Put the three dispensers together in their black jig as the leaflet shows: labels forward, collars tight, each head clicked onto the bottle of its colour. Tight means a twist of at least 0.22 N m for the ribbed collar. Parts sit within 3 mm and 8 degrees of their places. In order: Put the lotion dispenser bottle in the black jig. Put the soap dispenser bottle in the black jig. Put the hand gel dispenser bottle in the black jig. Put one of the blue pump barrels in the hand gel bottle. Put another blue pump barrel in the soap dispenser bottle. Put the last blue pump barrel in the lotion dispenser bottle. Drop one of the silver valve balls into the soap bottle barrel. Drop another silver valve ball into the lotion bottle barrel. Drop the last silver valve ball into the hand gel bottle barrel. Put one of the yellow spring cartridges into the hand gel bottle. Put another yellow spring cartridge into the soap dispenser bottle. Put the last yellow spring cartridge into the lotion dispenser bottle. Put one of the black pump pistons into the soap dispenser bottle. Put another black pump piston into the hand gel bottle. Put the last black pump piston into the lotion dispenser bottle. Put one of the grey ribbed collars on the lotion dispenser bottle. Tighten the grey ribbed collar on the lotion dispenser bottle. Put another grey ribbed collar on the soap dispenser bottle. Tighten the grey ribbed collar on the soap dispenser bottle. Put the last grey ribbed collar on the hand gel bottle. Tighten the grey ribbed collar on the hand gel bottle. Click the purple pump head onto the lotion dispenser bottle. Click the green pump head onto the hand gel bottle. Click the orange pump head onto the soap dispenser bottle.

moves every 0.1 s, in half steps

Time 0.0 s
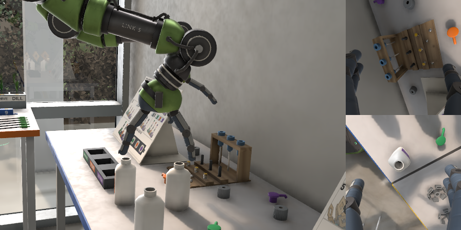C512 R491560459500600500600500495126t500425646i512574647m488574647e427474458 L515556560548588497412548505126t500575645i512426647m488426647e417493565

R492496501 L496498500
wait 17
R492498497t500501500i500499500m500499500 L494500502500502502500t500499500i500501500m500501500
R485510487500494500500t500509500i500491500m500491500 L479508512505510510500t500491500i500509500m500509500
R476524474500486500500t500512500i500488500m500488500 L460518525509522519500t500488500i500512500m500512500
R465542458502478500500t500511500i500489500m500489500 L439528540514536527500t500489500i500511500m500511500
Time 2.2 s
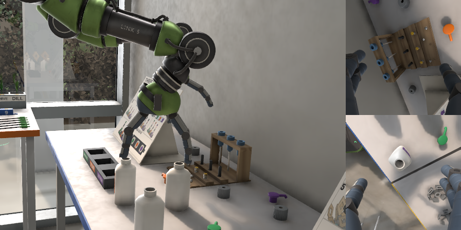C512 R490562457499600500600501498115t500433646i512565647m488565647e426475458 L512557562543590497410543510116t500567646i512434647m488434647e417493566

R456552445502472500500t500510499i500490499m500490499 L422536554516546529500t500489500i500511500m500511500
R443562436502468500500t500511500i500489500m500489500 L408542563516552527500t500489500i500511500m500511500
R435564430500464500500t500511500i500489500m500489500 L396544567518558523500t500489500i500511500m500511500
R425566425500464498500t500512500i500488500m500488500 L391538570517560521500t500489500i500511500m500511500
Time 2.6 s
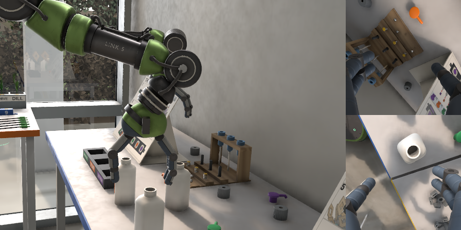C512 R482572447499600501599501516089t500446646i512552647m488552647e419485454 L498564572528596495412527540089t500554646i512447647m488447647e411498568

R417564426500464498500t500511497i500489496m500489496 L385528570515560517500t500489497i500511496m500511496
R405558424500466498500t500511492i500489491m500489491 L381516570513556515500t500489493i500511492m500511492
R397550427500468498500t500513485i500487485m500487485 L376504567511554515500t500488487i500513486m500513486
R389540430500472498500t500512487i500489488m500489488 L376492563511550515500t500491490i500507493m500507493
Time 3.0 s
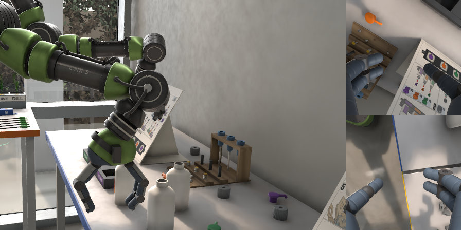C512 R468583434500600502593499536058t500461638i512536638m488536638e402500451 L478568584517598495429516569059t500539639i512463639m488463639e394509570

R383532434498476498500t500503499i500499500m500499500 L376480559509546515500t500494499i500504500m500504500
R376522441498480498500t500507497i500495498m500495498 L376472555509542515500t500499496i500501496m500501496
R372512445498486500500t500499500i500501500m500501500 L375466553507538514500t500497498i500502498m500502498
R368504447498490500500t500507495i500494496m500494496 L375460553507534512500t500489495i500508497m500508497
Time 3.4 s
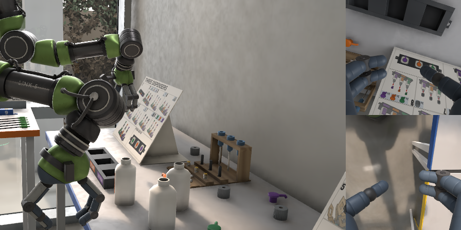C512 R450587425501600502589498546045t500469633i512531634m488531634e380512450 L459565592509600496447508584050t500534634i512467635m488467635e376515571

R368498451498496500500t500512494i500491496m500491496 L377458551505532510500t500499497i500501497m500501497
R366492453498500500500t500517491i500488495m500488495 L385456548505528510500t500498499i500501499m500501499
R367486457498506500500t500498500i500501499m500501499 L393458544505524508500t500504498i500498497m500498497
R367482459498510500500t500490503i500506501m500506501 L408462536504520506500
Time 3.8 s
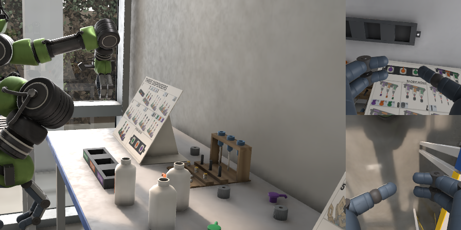C512 R425586415501600502588498548023t500481626i512522629m488522629e360517453 L437557602502600498464502593043t500530631i512470632m488470632e359518570

R367480463500514500500 L426468529502516504500t500502499i500499499m500499499
R365478465500518500500 L453480517502510504500
R366476469500522502500 L477490510
R366474471500526502500
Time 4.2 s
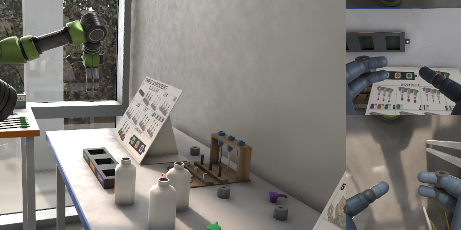C512 R402583409502600502592497539041t500470630i512528631m488528631e345518460 L427553606500600499471501596045t500532629i512469631m488469631e351518568

R368472471500528502500
R366472473500530502500
R368470475498532500500
R370470479498532500500
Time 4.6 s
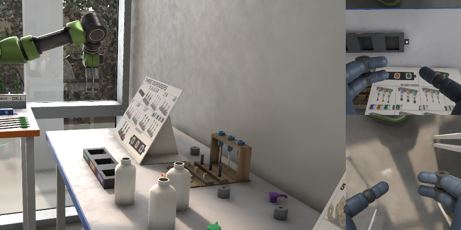C512 R383579405502600502597497525042t500470630i512529631m488529631e337517470 L427553606500600500471500596045t500532630i512469631m488469631e351518568

R374470481498532500500
R382472482498532498500
R395474483498530498500
R411478486498524498500
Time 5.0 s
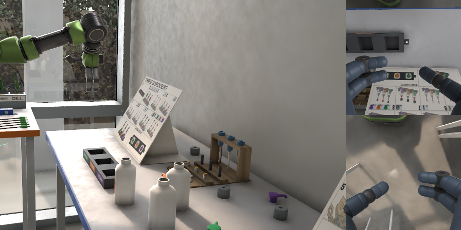C512 R360573401505600501600495505042t500470630i512529631m488529631e337515479 L427553606500600500471500596045t500532630i512469631m488469631e351518568

R427484489500520498500
R451490491
hold
hold
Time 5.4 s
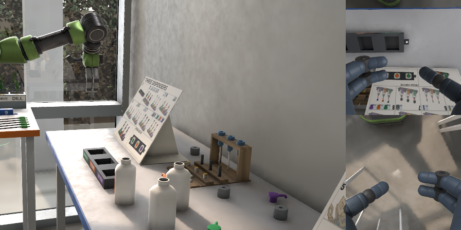C512 R351571400506600501600494496042t500470630i512529631m488529631e341515481 L427553606500600500471500596045t500532630i512469631m488469631e351518568

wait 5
L496498500
hold
hold
hold
hold
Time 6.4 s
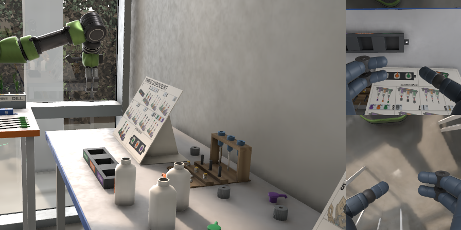C512 R350571400505600500600495496042t500470630i512529631m488529631e341515481 L427553606500600500471500596045t500532630i512469631m488469631e351518568

B504500506
B510499517
B517498529
B524498540
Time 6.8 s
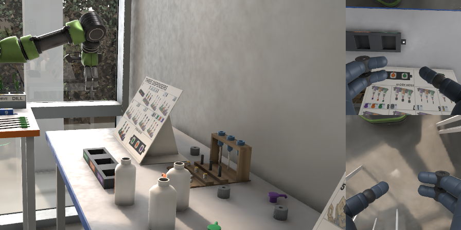C512 R356571400506600500600494499042t500470630i512529631m488529631e346515481 L426553609500600500468500595045t500532630i512469631m488469631e353518568

R506500500 B531498550
B537498558
B541498565
B543499571
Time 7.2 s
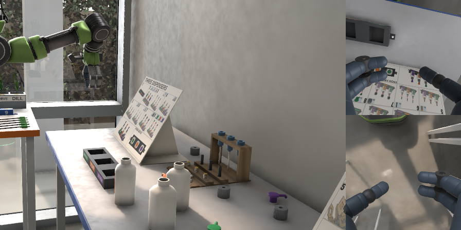C512 R394571405505600502598495518042t500470630i512529631m488529631e367515483 L424553623500600500451500587045t500532630i512469631m488469631e358518570

B545499576
B547498577
B547498577
B546499575
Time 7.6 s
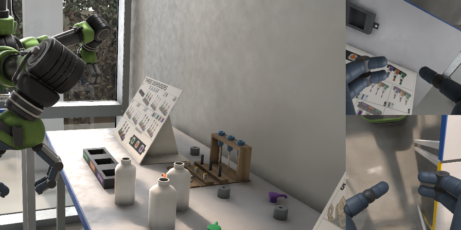C512 R438571423505600503591495540042t500470630i512529631m488529631e394515492 L416553641500600500432500573045t500532630i512469631m488469631e365518574

B543498571
B540498565
B535498558
B530499549
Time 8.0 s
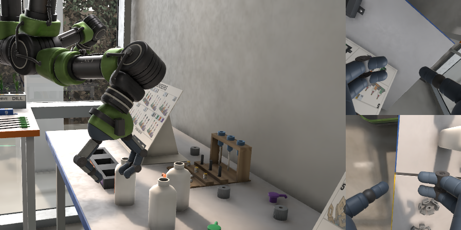C512 R472571445504600503582495558042t500470630i512529631m488529631e414515504 L407553655500600500419500558045t500532630i512469631m488469631e370518579

B523499539
B517499528
B509499516
hold
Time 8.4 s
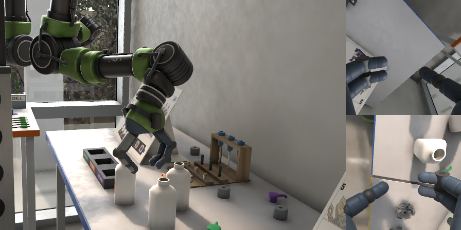C512 R485571458503600504576495565042t500470630i512529631m488529631e423515511 L402553661500600499414500551045t500532630i512469631m488469631e371518581

hold
hold
hold
hold
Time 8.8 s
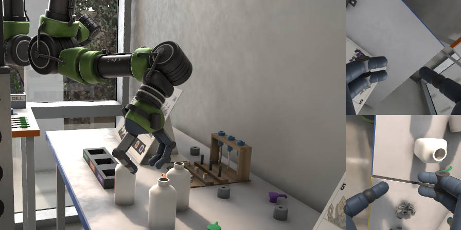C512 R485571457504600504576494565042t500470630i512529631m488529631e423515511 L401553660500600500414500551045t500532630i512469631m488469631e371518582

R512508523500490500500
R523518542499482502500
R535528562499472502500
R539534570500468500500
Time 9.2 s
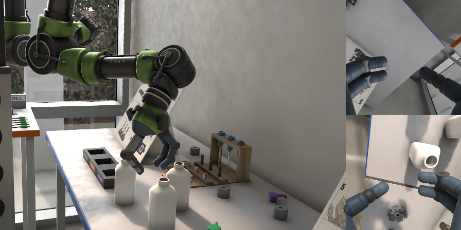C512 R488573462503600503572496569042t500470630i512529631m488529631e421515508 L402553661500600500414500551045t500532630i512469631m488469631e372518582

R539534573501466498500
R536530564501470498500
R523518544501480498500
hold
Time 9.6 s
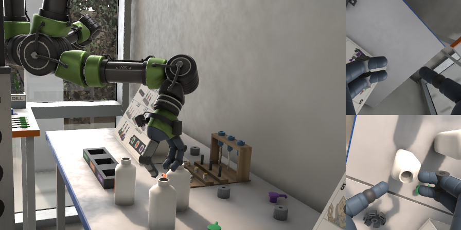C512 R495578474502600503557496582042t500470630i512529631m488529631e419515503 L401553661500600500414500551045t500532630i512469631m488469631e371518582

R502502507
hold
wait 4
R500500497
hold
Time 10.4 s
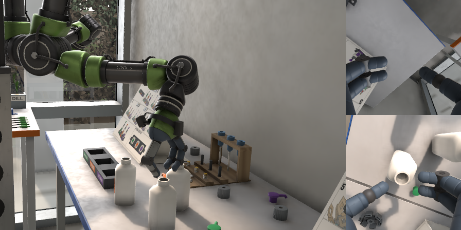C512 R495579475502600504556495583042t500470630i512529631m488529631e419515503 L402553661500600500414500551045t500532630i512469631m488469631e371518582

hold
R498506496
R497514495500500497500
R497522495
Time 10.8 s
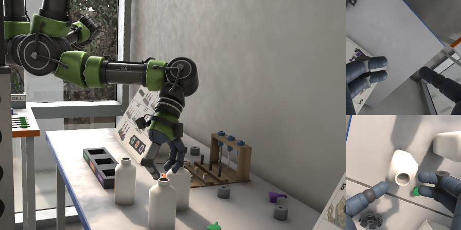C512 R495580474503600504556495583042t500470630i512529631m488529631e419515503 L402553661500600500414500551045t500532630i512469631m488469631e371518582

R495528496
R497530497
R498526499t500504500i500496500m500496500
R500518500t500505500i500495500m500495500
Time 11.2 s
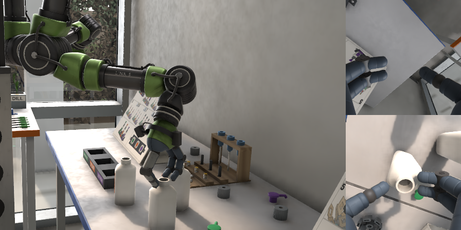C512 R495585474503600504556495583040t500471630i512528631m488528631e419515503 L401553661500600500414500551045t500532630i512469631m488469631e371518582

R500510500t500505500i500495500m500495500
Rt500505500i500495500m500495500
R498502499t500505500i500495500m500495500
Rt500505500i500495500m500495500
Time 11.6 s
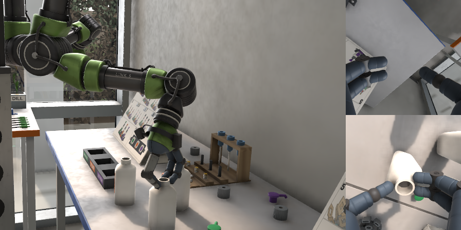C512 R495586474504600504556495583026t500478629i512521631m488521631e419515503 L402553661500600500414500551045t500532630i512469631m488469631e371518582

Rt500505500i500495500m500495500
Rt500505500i500495500m500495500
Rt500501500i500499500m500499500
Rt500505497i500497498m500497498
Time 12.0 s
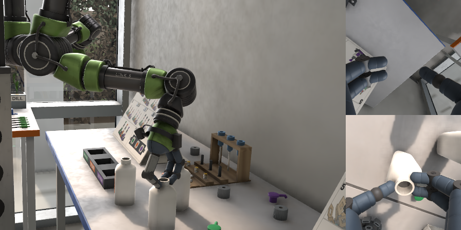C512 R495586474504600504556495583020t500481630i512518631m488518631e419515503 L401553661500600500414500551045t500532630i512469631m488469631e371518582

Rt500510493i500493496m500493496
R498496499t500514491i500490495m500490495
R498488499
R498478499t500512494i500489495m500489495
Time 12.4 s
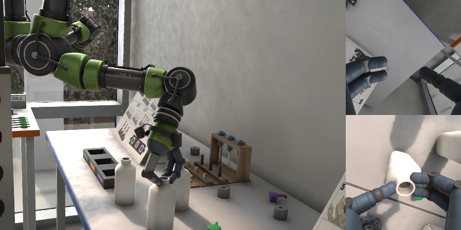C512 R495585474504600504556495583018t500483627i512518630m488518631e419515503 L402553661500600500414500551045t500532630i512469631m488469631e371518582

R498468499t500511495
R502454504499492502500
R505440517499480504500
R511428532498464506500
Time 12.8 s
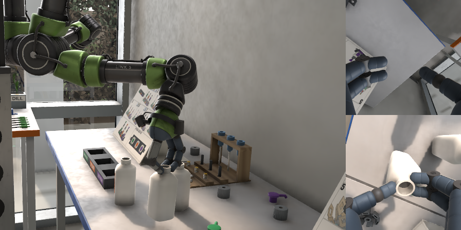C512 R495578475503600503552496585018t500483628i512518630m488518631e418515503 L401553661500600500414500551045t500532630i512469631m488469631e371518582

R512418546498450509500
R513412557498440509500
R513408567498432509500
R508408573498426509500
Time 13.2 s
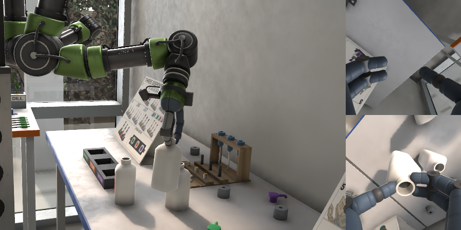C512 R498562486496600501517499599018t500483628i512518630m488518631e417514498 L402553661500600500414500551045t500532630i512469631m488469631e371518582

R501410578498422506500
R493416582499422504500
R486424584500422503500
R478434585502422501500
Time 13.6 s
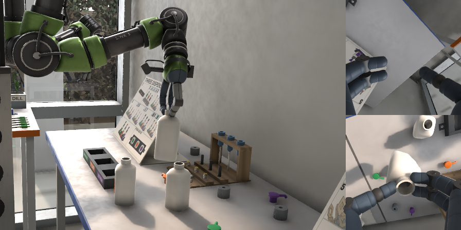C512 R497548500494600497471501596018t500483628i512518630m488518631e417514490 L402553661500600500414500551045t500532630i512469631m488469631e371518582

R471442584503422500500
R463454581504420498500t500510495i500489494m500488493
R457464579506420499500
R453476575506420499500
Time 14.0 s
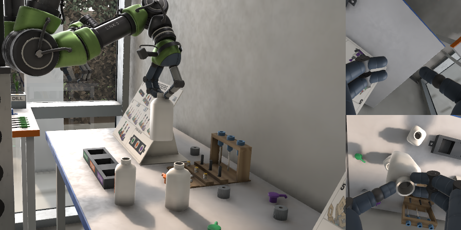C512 R491540514496600496431500572018t500483628i512518630m488518631e417512479 L401553661500600500414500551045t500532630i512469631m488469631e371518582

R447488573504422501500
R444502570506422502500
R442514566505422504500
R439528564506420505500
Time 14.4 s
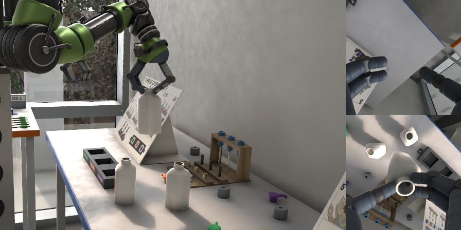C512 R483540525497600495408499539018t500483628i512518630m488518631e421510467 L401553661500600500414500551045t500532630i512469631m488469631e371518582

R437540560506420505500
R437554557505422507500
R435566553505422507500
R437576550505422507500
